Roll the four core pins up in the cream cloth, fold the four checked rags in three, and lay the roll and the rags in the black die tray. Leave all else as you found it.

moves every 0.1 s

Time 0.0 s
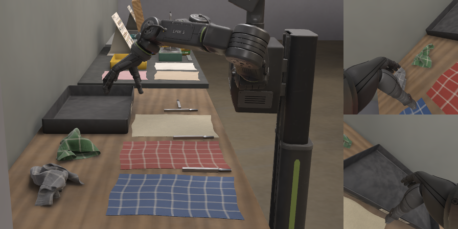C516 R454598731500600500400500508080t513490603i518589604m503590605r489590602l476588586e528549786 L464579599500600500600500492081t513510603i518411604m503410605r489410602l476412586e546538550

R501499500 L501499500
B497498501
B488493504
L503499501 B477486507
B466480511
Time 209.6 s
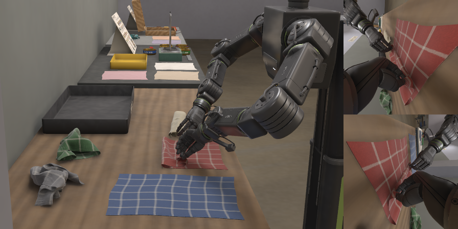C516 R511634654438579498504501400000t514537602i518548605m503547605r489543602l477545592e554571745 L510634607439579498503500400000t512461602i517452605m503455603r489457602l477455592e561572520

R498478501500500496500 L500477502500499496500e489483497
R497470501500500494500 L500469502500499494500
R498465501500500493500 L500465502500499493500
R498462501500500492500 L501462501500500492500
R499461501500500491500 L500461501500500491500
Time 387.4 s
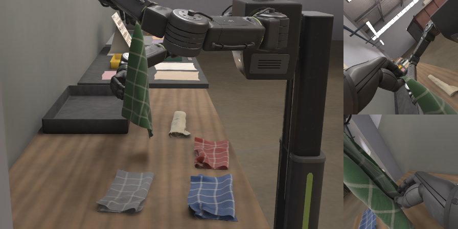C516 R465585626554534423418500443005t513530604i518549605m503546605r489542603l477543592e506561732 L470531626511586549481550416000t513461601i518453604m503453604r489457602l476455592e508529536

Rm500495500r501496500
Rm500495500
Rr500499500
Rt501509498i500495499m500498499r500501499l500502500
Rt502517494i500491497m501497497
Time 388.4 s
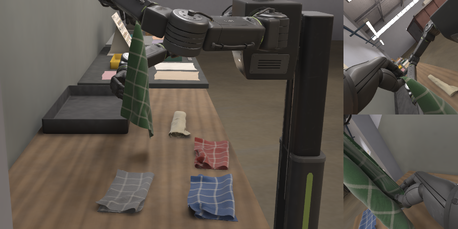C516 R465585626554534423418500443000t514535603i518546605m504541605r490540602l477541592e506561732 L470531626511586549481550416000t513461601i518453605m503453604r489457602l476455592e508529536

hold
Rl500499500
Rt501516493i499490496
Rr500499499
hold
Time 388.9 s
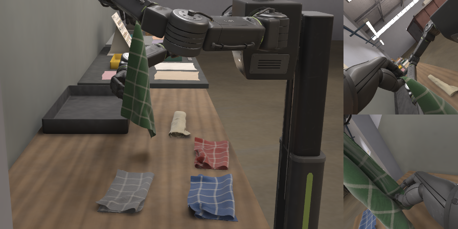C516 R465585626554534423418500443000t514536603i518546605m503539604r490538602l477540592e506561732 L470531626511586549481550416000t513461601i518453605m503453604r489457602l476455592e508529536

hold
hold
hold
hold
hold
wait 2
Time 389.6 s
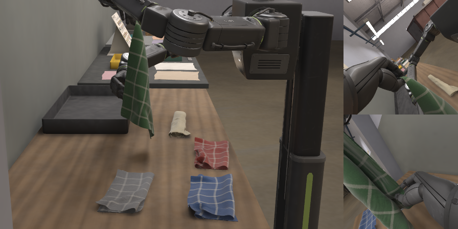C516 R465585626554534423418500443000t514536603i518546605m503539604r490538602l477540592e506561732 L470531626511586549481550416000t513461601i518453605m503453604r489457602l476455592e508529536

hold
hold
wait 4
R496498504502500502500 L502500499
R491497507504500503500 L502500497499500500500
R487496511506501505500 L502501495
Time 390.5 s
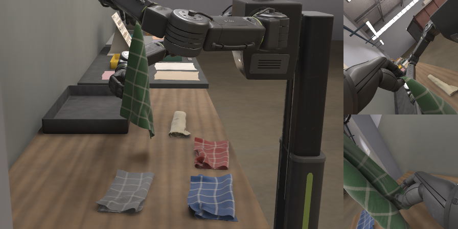C516 R463585627553537424418500443000t514536603i518546605m503539604r490538602l477540592e506560732 L470532625511587549481550415000t513461601i518453605m503453604r489457602l476455592e508529536

R485496512508501505500 L502501495
R484495514509501506500 L502502494499499501500
R485494514510501506500 L502502493498499501500
R487493515510501507500 L502502492
R490492516510501508500 L502503492498500501500
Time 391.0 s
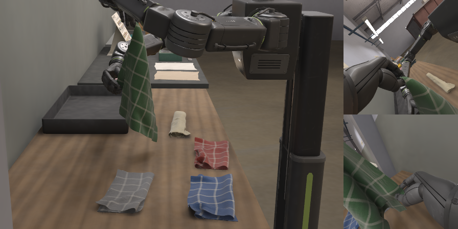C516 R457583633548551429417500444000t514536603i518547605m503539604r490538602l477540592e504553733 L470533622510588547482548414000t513461601i518453605m503453604r489457602l476455592e509529534

R495492518510502508500 L502503492498499501500
R499491518511504509500 L502504491497499501500
R502490519511505509500 L503505490497498500500
R504489520511505510500e506467515 L503506489497498500500
R505488520511506510500 L503507488497498500500
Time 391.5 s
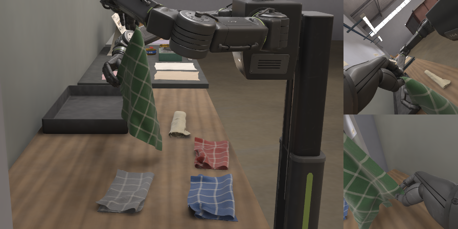C516 R456580641536568436414497449000t514536603i518547605m503539604r490538602l477540592e505542739 L470535618508589544483545412000t513461601i518453605m503453604r489457602l476455592e512529532

R505487520511506511500 L502507487497498501500
R505486519511506511500 L502508487497498501500
R506485517511506511500 L503508488497498501500
R507485515511507510500 L503508488497498500500
R508484513511507510500 L503508488496498500500
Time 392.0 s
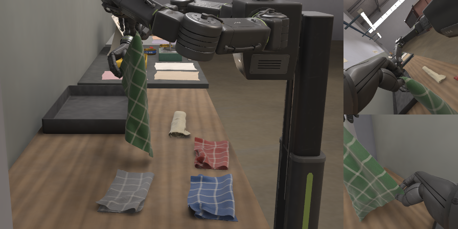C516 R457575649519581445410491456000t514536603i518547605m503539604r490538602l477540592e510527744 L471539613506591540486541410000t513461601i518453605m503453604r489457602l476455592e515530529

R510483512511508509500 L502508488495498500500e507497494
R511481510511508509500 L502508489495497501500
R513479509511509510500 L503507489495497501500
R513478508510509510500e508487505 L503507490495497501500
R514478507510509510500 L503507490495497501500
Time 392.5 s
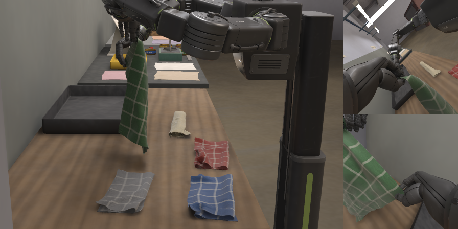C516 R461567654501591458407485466000t514536603i518547605m503539604r490538602l477540592e514520748 L471542608504594534489534407000t513461601i518453605m503453604r489457602l476455592e518529526

R514479506510509509500 L503507491495497501500
R514479504510509509500 L502507491495497500500
R513479502509508508500 L502507492495498500500
R512480500509508507500 L502506493495498500500
R511481499509508507500 L502506494496498501500
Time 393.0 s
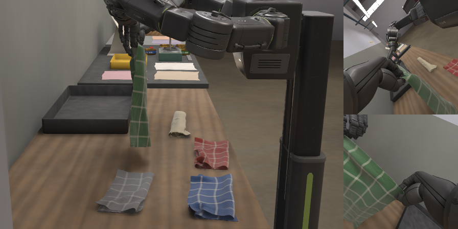C516 R465559655485595471406478475000t514536603i518547605m503539604r490538602l477540592e515515747 L471546604502596528493528404000t513461601i518453605m503453604r489457602l476455592e520528524

R511482498509507506500 L502505495496498501500
R510483499509507506500 L502505495496498500500
R510483499508506505500e495480486 L502505496496498500500
R509484499507506505500e496480486 L502504497497498500500
R508485499506505505500e498479486 L502504497497498501500
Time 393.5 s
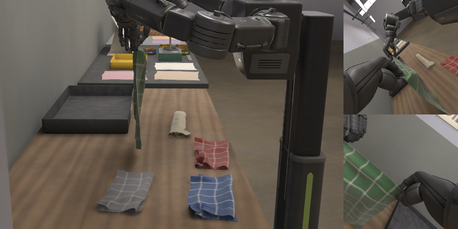C516 R469552655476596483406473481000t514536603i518547605m503539604r490538602l477540592e513507742 L472548603502597523495523403000t513461601i518453605m503453604r489457602l476455592e522528523

R507487499506505504500e498480487 L502503498497498501500
R506491500e499486490
Re500492496
L501500500
hold
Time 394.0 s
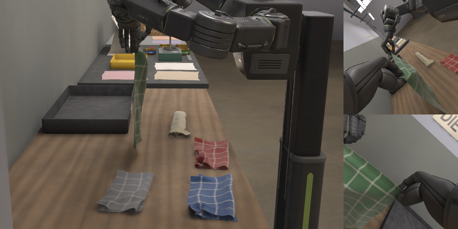C516 R470549655472596490406471483000t514536603i518547605m503539604r490538602l477540592e513502738 L472549602500598521497521402000t513461601i518453605m503453604r489457602l476455592e522528523

hold
hold
hold
hold
hold
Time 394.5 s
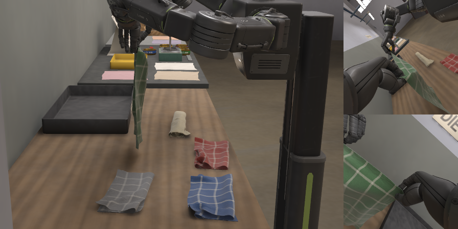C516 R470549655472596490406471483000t514536603i518547605m503539604r490538602l477540592e513502738 L472549602500598521497521402000t513461601i518453605m503453604r489457602l476455592e522528523

hold
hold
hold
hold
hold
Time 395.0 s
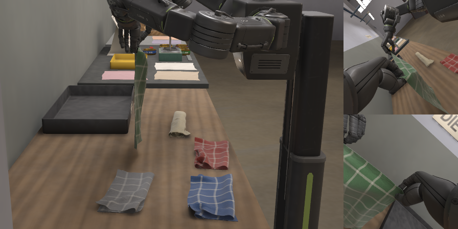C516 R470549655472596490406471483000t514536603i518547605m503539604r490538602l477540592e513502738 L472549602500598521497521402000t513461601i517453605m503453604r489457602l476455592e522528523

hold
hold
hold
hold
hold
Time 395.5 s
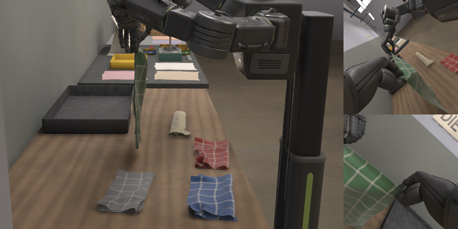C516 R470549655472596490406471483000t514536603i518547605m503539604r490538602l477540592e513502738 L472549602500598521497521402000t513461601i517453605m503453604r489457602l476455592e522528523

hold
hold
hold
hold
hold
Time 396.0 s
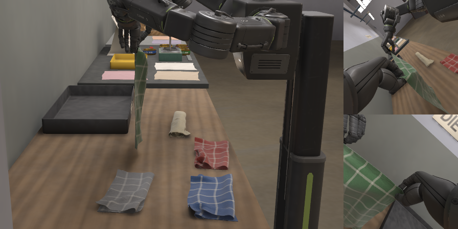C516 R470549655472596490406471483000t514536603i518547605m503539604r490538602l477540592e513502738 L472549602500598521497521402000t513461601i517453605m503453604r489457602l476455592e522528523

hold
hold
hold
hold
hold
hold
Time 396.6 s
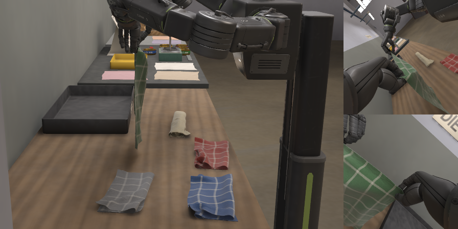C516 R470549655472596490406471483000t514536603i518547605m503539604r490538602l477540592e513502738 L472549602500598521497521402000t513461601i518453605m503453604r489457602l476455592e522528523

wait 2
R501501501501501500500 L502503501500500503500
R501502502502501500500e500494495 L503507503500499507500
R502504502503502500500e500490493 L504512504500499511500
R502505503504502500500e500489491 L505514505500498514500
R503505503504503500500e500488491 L505516505499498515500
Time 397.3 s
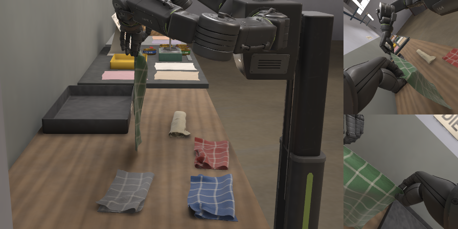C516 R470550655472596493405471484000t514536603i518547605m503539604r490538602l477540592e513499737 L472552603490597521496520402000t513461601i517453605m503453604r489457602l476455592e525529521

R502505503504503500500e500488491 L505517505499498516500
R502505503504502500500e500488491 L504516505499499514500
R501504503503502500500e500490492 L504513504500499512500
Re500493494 L503508503500499508500
R501501501501501500500
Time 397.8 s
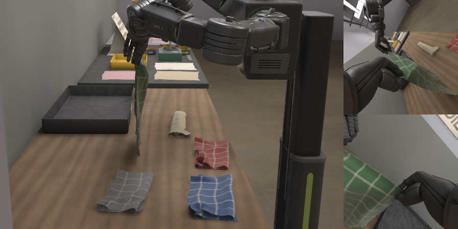C516 R470552656472596499405472486000t514536603i518547605m503539604r490538602l477540592e513494733 L472558605471594520494519402000t513461601i517453605m503453604r489457602l476455592e529531518

R502500501
hold
hold
hold
hold
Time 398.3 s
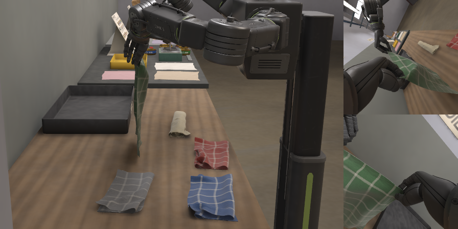C516 R470553656472596499405473486000t514536603i518547605m503539604r490538602l477540592e513494733 L472559605470593520494519402000t513461601i517453605m503453604r489457602l476455592e529531518

hold
hold
hold
hold
hold
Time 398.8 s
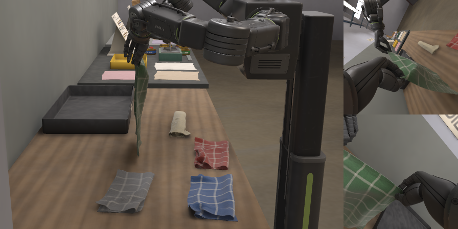C516 R470553656472596499405473486000t514536603i518547605m503539604r490538602l477540592e513494733 L472559605470593520494519402000t513461601i517453605m503453604r489457602l476455592e529531518

hold
hold
R497504501 L497500500
R494509501e497501497 L493501500500501501500
R489514501e495503496 L488504500
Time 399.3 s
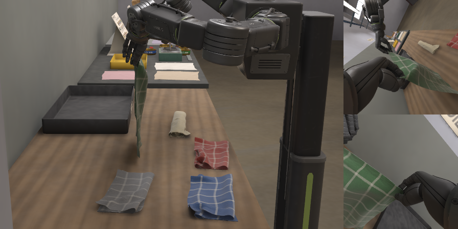C516 R469554657472596499405473486000t514536603i518547605m503539604r490538602l477540592e512494732 L471559605470593520494519402000t513461601i517453605m503453604r489457602l476455592e529531518

R486516501 L486508500
R484518501 L484514500
R483519500 L483520500
R481521500500500499500 L481523500
R480522500500500498500 L480524500500499499500
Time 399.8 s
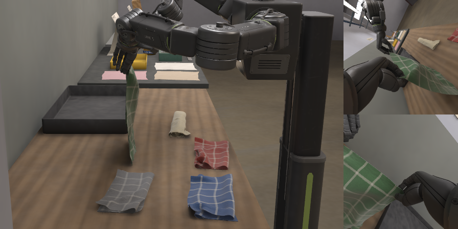C516 R461563656473596499405473486000t514536603i518547605m503539604r490538602l477540592e508498730 L463566605470593520493519402000t513461601i517453605m503453604r489457602l476455592e525535521

R479524500500500497500 L479525499500499498500e486508510
R479525500500500497500 L479526499500500497500e484508512
R479526500500500497500e487515491 L479526499
R480527500500500497500e487514491 L480527500500500498500
R480527500500500497500e488514492 L481527500500500498500
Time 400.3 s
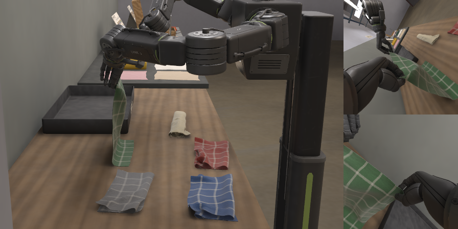C516 R452574656478598500403478486000t514536603i518547605m503539604r490538602l477540592e503504727 L454578604474594520494520402000t513461601i517453605m503453604r489457602l476455592e519538525

R481528500499500497500e488516491 L481527500499500497500
R482528500499500497500 L482527499499500497500
R483527500500500497500 L483527499500500497500
R484526500500500497500 L485527499500499497500
R486525500500500498500 L486525500500499497500
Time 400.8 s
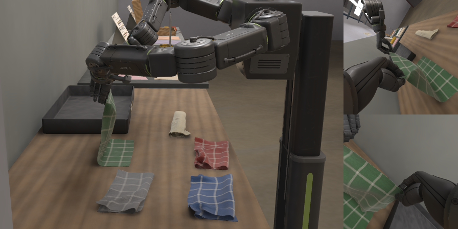C516 R445586656483599500402483486000t514536603i518547605m503539604r490538602l477540592e498511724 L446590604479596520495520402000t513461601i517453605m503453604r489457602l476455592e514544531

R487523500500500498500 L487523500500500497500
R489521500500500498500 L488521500500500497500
R490519500 L490519500
R493516501500500499500 L492516500500500498500
R496510501 L496510500
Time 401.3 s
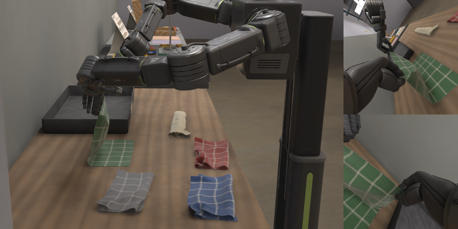C516 R440594656486599500402486486000t514536603i518547605m503539604r490538602l477540592e495517721 L442598604482596521496520402000t513461601i517453605m503453604r489457602l476455592e510549536

R499505501
hold
hold
hold
L501500500
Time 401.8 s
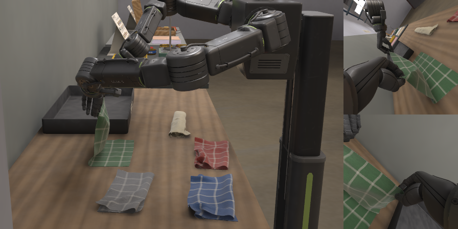C516 R439595656486599500402486486000t514536603i518547605m503539604r490538602l477540592e495518721 L441599604483596521496520402000t513461601i517453605m503453604r489457602l476455592e509550537

hold
hold
hold
hold
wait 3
R506499501 L506499501
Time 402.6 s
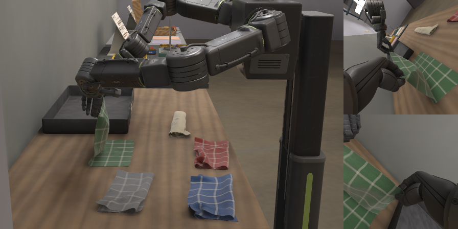C516 R439595656486599500402486486000t514536603i518547605m503539604r490538602l477540592e495518721 L441599604483596521496520402000t513461601i517453605m503453604r489457602l476455592e509550537

R511499502500501499500 L510500502
R516500503 L516501503499500500500
R519501503 L519501504
R522502503499501500500 L521502504
R523502503 L523503504e509499490
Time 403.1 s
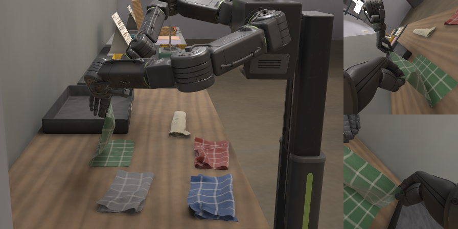C516 R446596656486599500402486487000t514536603i518547605m503539604r490538602l477540592e496519723 L448600605483597520496519402000t513461601i517453605m503453604r489457602l476455592e512550534

R524504504 L524505504e509498490
R525506504 L525505504
R525507504 L525506504
R525507504 L524507504
R523506504 L523507504
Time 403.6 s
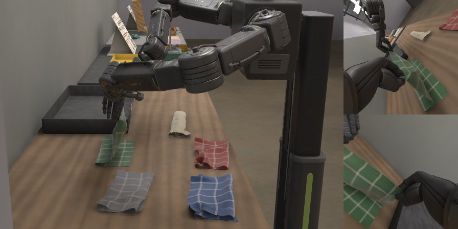C516 R456598658486599499402486488000t514536603i518547605m503539604r490538602l477540592e497521727 L457603606483596520496519402000t513461601i517453605m503453604r489457602l476455592e517549529

R521505504e501502502 L521505504
R519505504e501501502 L519504504
R516504504e501501502 L516503503
R511502502e501503502 L511502502
hold
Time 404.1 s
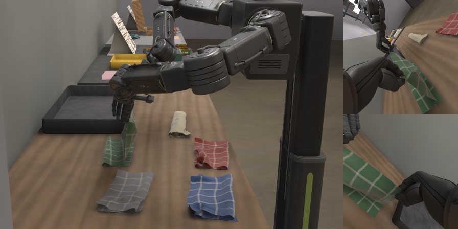C516 R462600659486599499402486488000t514536603i518547605m503539604r490538602l477540592e498522728 L464604608483596520496519402000t513461601i517453605m503453604r489457602l476455592e520549527

L503500501
hold
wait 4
R501500502
hold
hold
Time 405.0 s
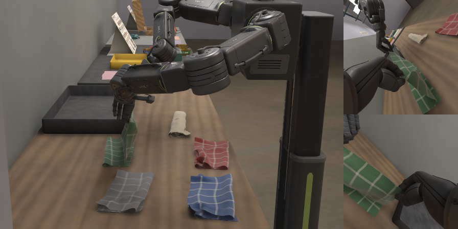C516 R463600659486599499402486487000t514536603i518547605m503539604r490538602l477540592e498522729 L464604608483597520496519402000t513461601i517453605m503453604r489457602l476455592e520549526

hold
hold
R496494499 L495495499
R491489498 L489490498
R484484497 L482485497
R480482496 L478483496
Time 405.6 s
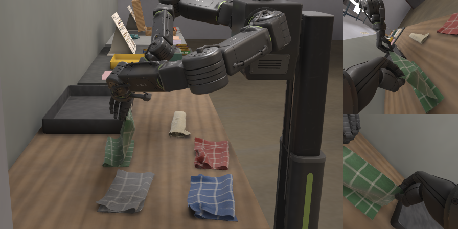C516 R460598659486599499402486487000t514536603i518547605m503539604r490538602l477540592e498521728 L461602607483597520496519402000t513461601i517453605m503453604r489457602l476455592e519549527

R476482496 L474482496e486494511
R474482496 L471483496e484493513
R472483497500500501500 L469484496
R471485497e497490490 L468486496
R471487497 L468488497
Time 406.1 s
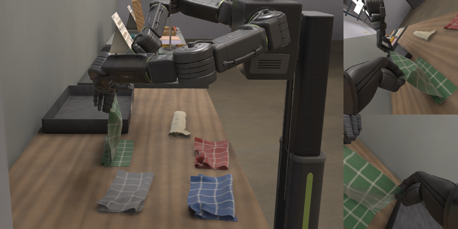C516 R450591657486599500402486487000t514536603i518547605m503539604r490538602l477540592e498516726 L450596606483597520496520402000t513461601i517453605m503453604r489457602l476455592e513547533

R472489497 L470490498
R475492498 L473492498500500500500
R479494499 L477494498
R487496500 L486496499
R494497500 L494498500500500501500
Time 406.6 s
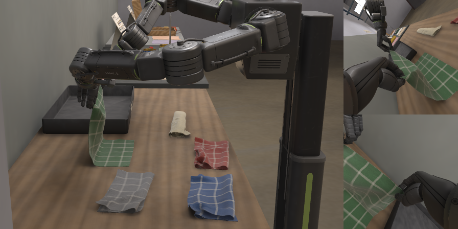C516 R438588656486599500402486487000t514536603i518547605m503539604r490538602l477540592e496515722 L437592604484597520496520402000t513461601i517453605m503453604r489457602l476455592e506547540

hold
hold
hold
hold
hold
hold
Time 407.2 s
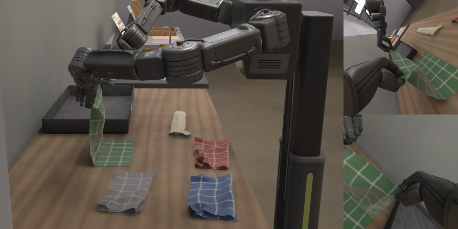C516 R437587656486599500402486487000t514536603i518547605m503539604r490538602l477540592e496515722 L436592604483596521496520402000t513461601i517453605m503453604r489457602l476455592e506547540

hold
hold
R506502501 L506502500
R512506501 L511506500
R517510501 L516510501
R520512501e500504502 L519512501
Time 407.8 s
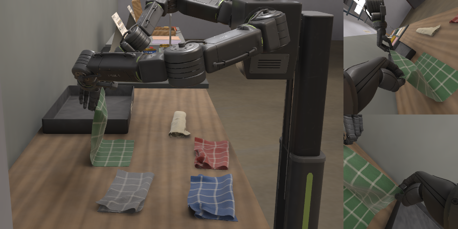C516 R441590656486599499402486487000t514536603i518547605m503539604r490538602l477540592e496516723 L440595604483596520496520402000t513461601i517453605m503453604r489457602l476455592e508548538

R523514502 L522514501
R525516502 L523517502
R526519503 L524519502e510505490
R525520503 L525521502
R525521503 L525521502
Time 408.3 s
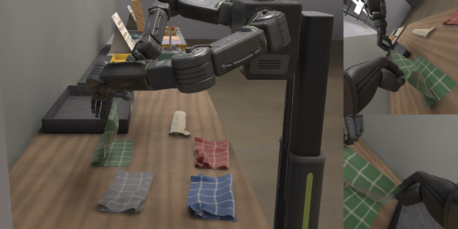C516 R451597657486599499402486487000t514536603i518547605m503539604r490538602l477540592e497520725 L449602605483596520496520402000t513461601i517453605m503453604r489457602l476455592e513550533

R525522502 L525522502
R524522502500500498500e498513500 L524521502500501499500
R523521502e498512499 L523521502500500498500
R522520503501500497500e498510499 L522519502
R520518503500500497500e499511500 L520518502500500498500
